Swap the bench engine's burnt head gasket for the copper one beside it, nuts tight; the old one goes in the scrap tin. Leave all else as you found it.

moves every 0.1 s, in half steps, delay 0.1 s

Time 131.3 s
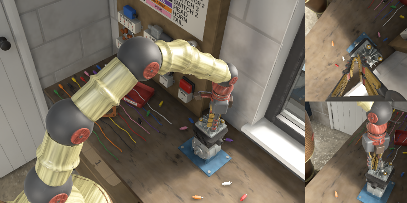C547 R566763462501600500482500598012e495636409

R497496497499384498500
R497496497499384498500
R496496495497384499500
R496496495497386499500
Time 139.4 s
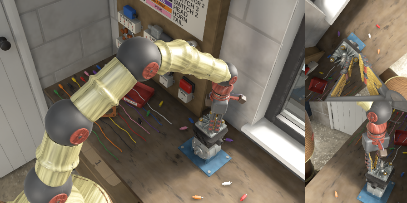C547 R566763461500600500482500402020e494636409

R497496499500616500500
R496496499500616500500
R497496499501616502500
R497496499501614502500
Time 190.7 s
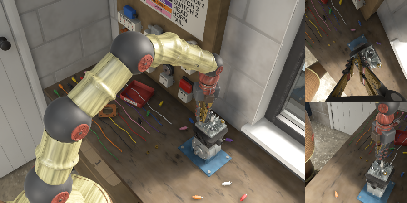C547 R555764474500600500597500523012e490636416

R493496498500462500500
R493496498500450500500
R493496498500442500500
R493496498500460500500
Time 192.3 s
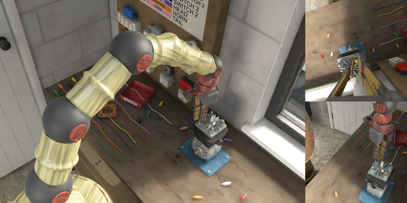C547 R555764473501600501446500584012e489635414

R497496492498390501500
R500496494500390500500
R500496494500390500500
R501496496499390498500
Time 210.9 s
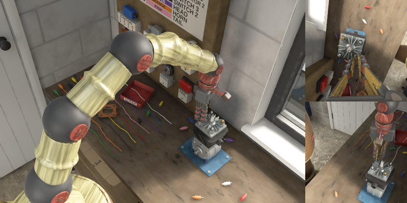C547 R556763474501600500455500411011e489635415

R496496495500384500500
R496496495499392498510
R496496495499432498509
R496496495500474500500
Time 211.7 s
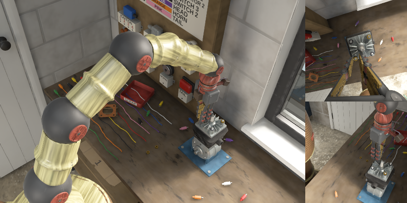C547 R556763473500600500545500411020e490636415

R497496499500612500500
R497494499500616500500
R497496497501616502500
R497496499501616502500
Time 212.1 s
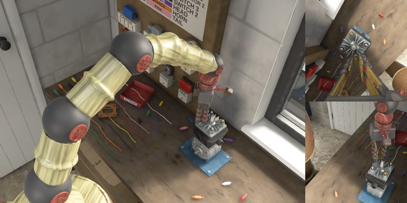C547 R556763473500600500470500405020e490636415

R497496499498616501500
R497496499498614501500
R497496499500614500500
R497496499500616500500
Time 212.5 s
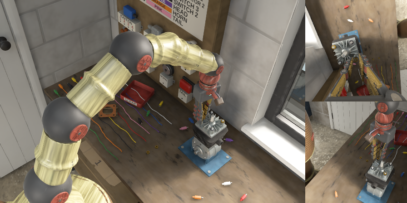C547 R556763473500600500408500462020e490636415

R497496497501616502500
R497496497501616502500
R497496499500614500500
R497496499500614500500
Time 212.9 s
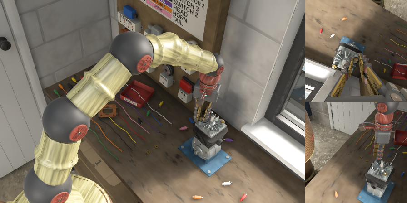C547 R556763473500600500417500556020e490636415

R496496499500616500500
R497496497500616500500
R497496499501614502500
R497496499501616502500
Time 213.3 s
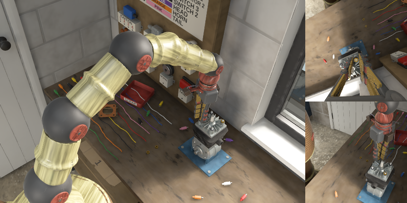C547 R556763473500600500478500598020e490636415

R497496499500616500500
R497498497500614500500
R497496497500614500500
R497496499501616502487
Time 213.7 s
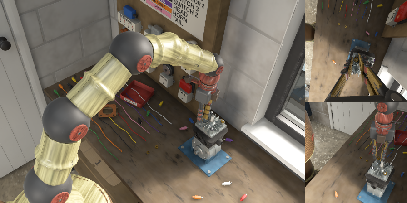C547 R556763473500600500561500580020e490636415

R497496499501616502500
R497496499500608500500
R497496499500566500500
R496496499500522500500
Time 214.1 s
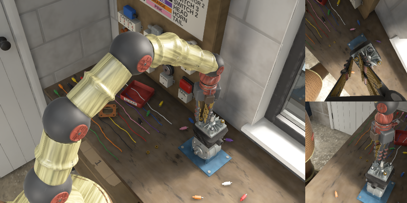C547 R556763473500600500600500506020e490636415

R497496497500504500500
hold
hold
hold
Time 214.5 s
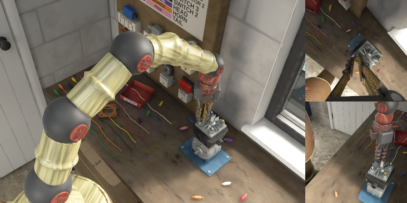C547 R556763473500600500600500496013e490636415

R495496498500450500500
R495496498499402498500
R495496498499384498500
R495496498500382500500
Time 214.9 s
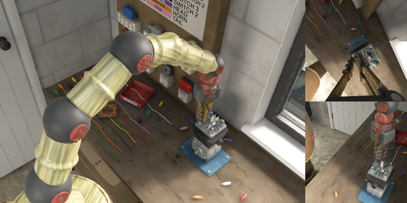C547 R556763473501600500591499541012e489635415

R495496498500382500500
R495494498500382500500
R495494498500382500500
R495494498500382500500
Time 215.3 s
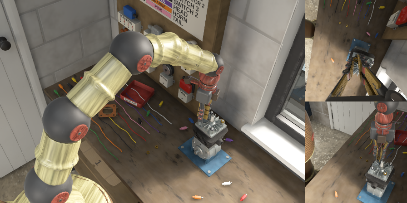C547 R556763473500600500536500593012e489635415

R495494498499382498500
R495494498499382498500
R495494498500382500500
R494494496498382501500
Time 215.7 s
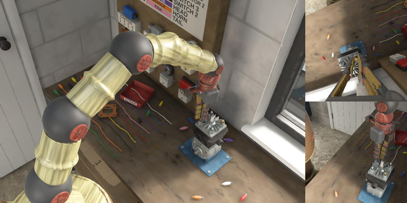C547 R556763473501600500451500587012e489635414

R494494496499382498500
R494494496499382498500
R494494496500382500500
R494494496498382501500
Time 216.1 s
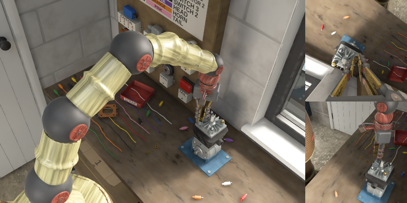C547 R556763473501600501402501518012e489635414

R496494495497382499500
R496494495499382498500
R496492495499382498500
R497492497499382498500
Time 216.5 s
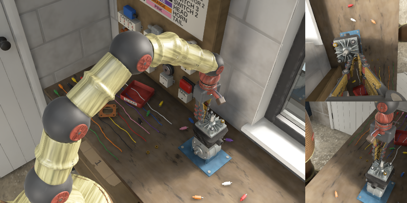C547 R556763473500600501431501428012e489635414

R497492497499382498500
R497492497499390498500
R497492497500430500500
hold
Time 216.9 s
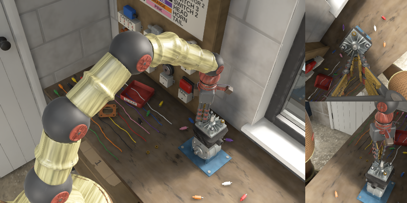C547 R556762473500600500499500400012e489635414

R497498499500496500500
hold
R497494497
R495478498
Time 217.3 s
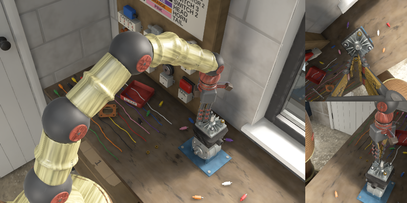C547 R556762473500600500510500401012e489635414

R487462498500504500500
R460468499500524500500
R430492499498548501500
R411528495498568501500
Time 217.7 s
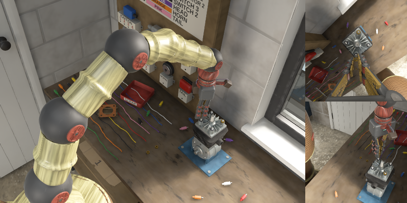C547 R552757473500600501502501400012e486632413

R408558490500580500500
R410576484501586502500
R416580482501586502500
R419582481501586502500
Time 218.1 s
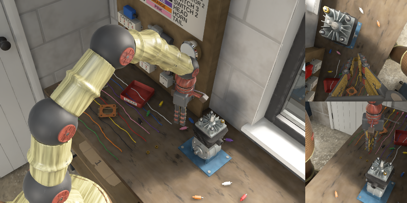C547 R533769472500600500448500415012e479630414

R419586481501586502500
R419586481500588500500
R419586481500588500500
R419586481500586500500
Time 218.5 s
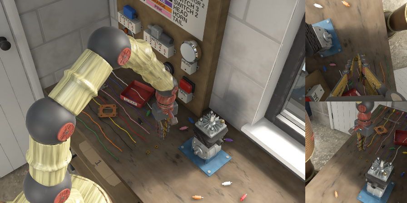C547 R515788469500600500407500464012e476635419

R421586481503586501500
R426582481503582501500
R435576482501574502500
R455564486500550500500
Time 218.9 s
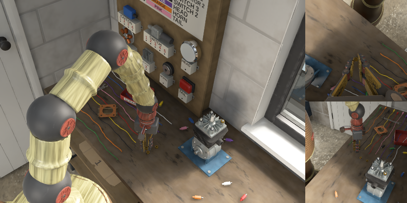C547 R498807466500600500404500527012e473644427

R477550493500524500500
R493538498503508501500
R499532498
R501518496
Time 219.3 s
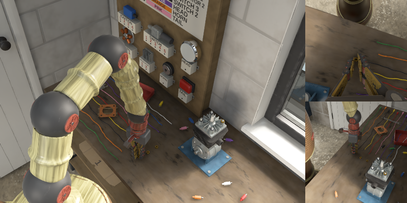C547 R492820464500600500413500549012e473653433

R501504497500500500500
hold
hold
hold
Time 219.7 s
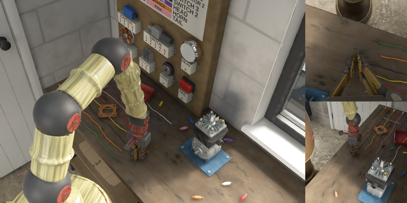C547 R492823464500600500413500549012e474655434

R499496498
R499496498500500500510
hold
hold
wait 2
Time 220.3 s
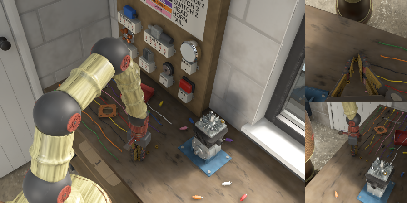C547 R492823464500600500413500549018e474655434

hold
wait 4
R502498499
hold
hold
